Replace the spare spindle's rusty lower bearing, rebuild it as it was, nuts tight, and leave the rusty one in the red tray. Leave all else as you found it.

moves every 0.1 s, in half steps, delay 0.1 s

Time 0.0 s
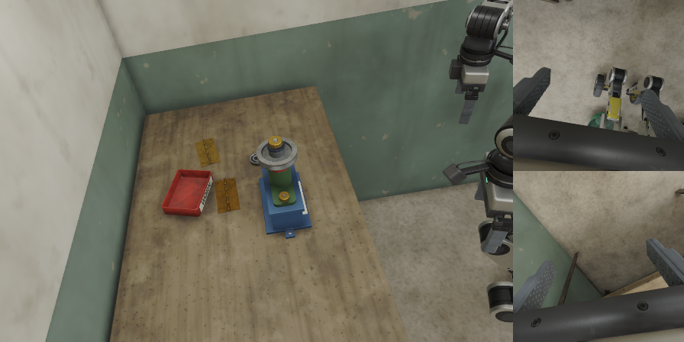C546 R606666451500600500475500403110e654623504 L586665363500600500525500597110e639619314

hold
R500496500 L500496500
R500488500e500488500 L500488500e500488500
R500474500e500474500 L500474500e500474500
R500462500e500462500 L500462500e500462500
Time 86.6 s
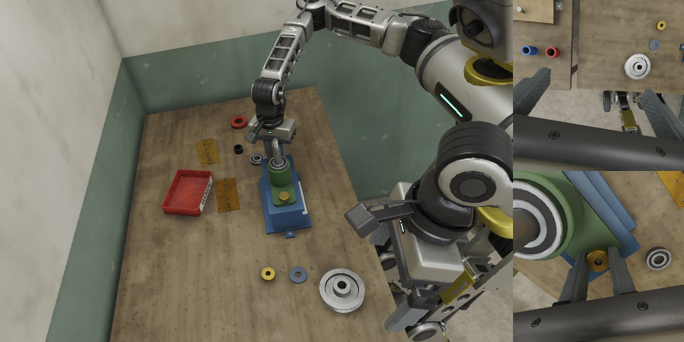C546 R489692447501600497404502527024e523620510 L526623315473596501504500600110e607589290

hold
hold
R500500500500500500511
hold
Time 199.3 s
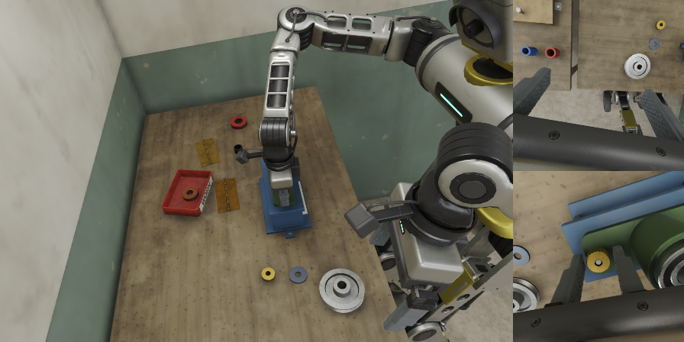C546 R492692413500600503485496599035e509615478 L526624315472596501505500600110e607589290

R500500500500384496500
R500502500500384496500e501500503
R500500500499384497500
R501500498499384497500
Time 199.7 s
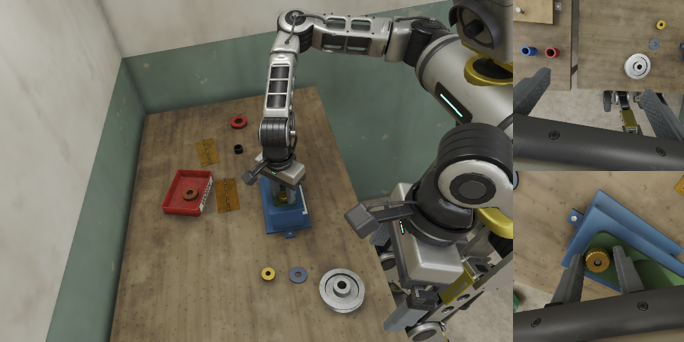C546 R492693413500600504411498545035e509616478 L526624315473596501505500600110e607589290

R500500500500386496500
R500500500500386496500
R500500500502384496500
R502500501502384496500e500500500
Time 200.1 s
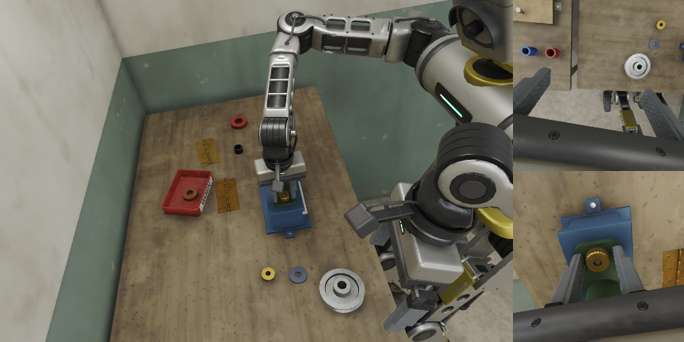C546 R492693413500600503407501464035e509618479 L526624315472596501505500600110e607589290

R500500500500384496500
R500500500500384496500
R500500500500384496500
R500500500500386496500
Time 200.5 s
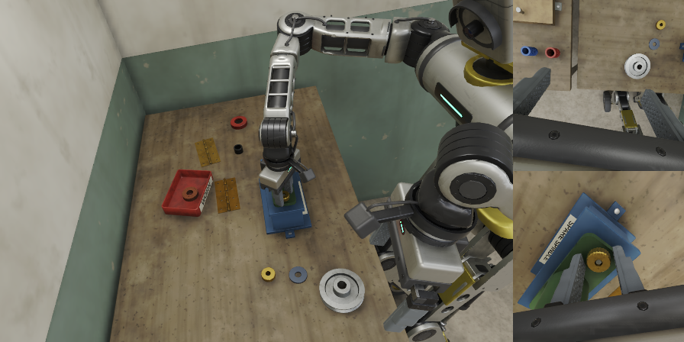C546 R493693413500600504466503406035e509619479 L526624315472596501505500600110e607589290

R500500500500386496500e500500500
R500500500500384496500
R500500500499390497500
R500502500501424498500
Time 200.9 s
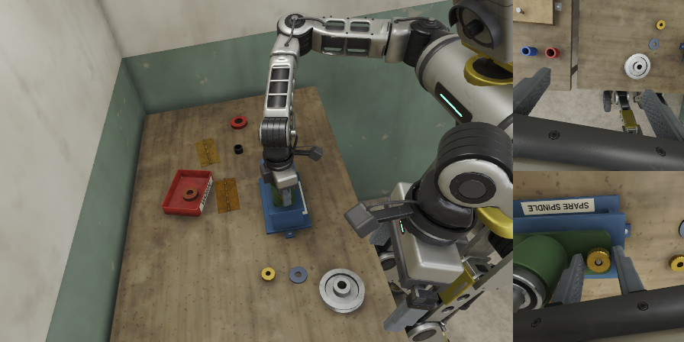C546 R493692413500600503547503412035e509620479 L526623315472596501505500600110e607589290

R499500502501460498465
hold
R500500500500496500500
hold
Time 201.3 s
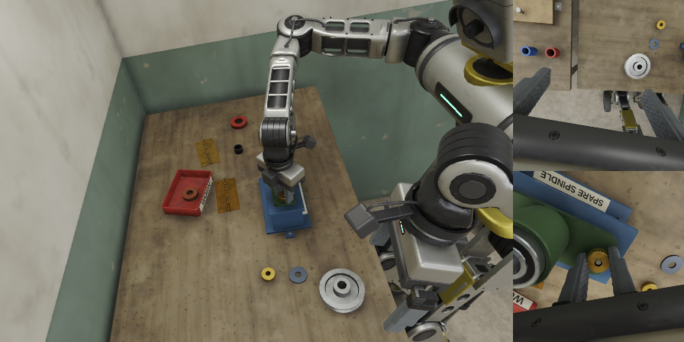C546 R493693413500600504569503428024e509620479 L526624315473596501505500600110e607589290

R500500500500508500500
R500500500499548502500
R500500500500590504500e500492496
R500500500500612504500
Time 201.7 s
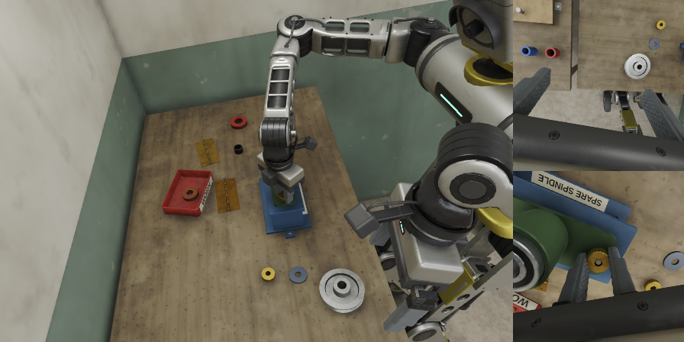C546 R493693413500600503551503414024e509620479 L526624315473596501505500600110e607589290

R500500500499618506500
R499500502502618505500
R499500502502618505500
R499500502502618505500e500488496
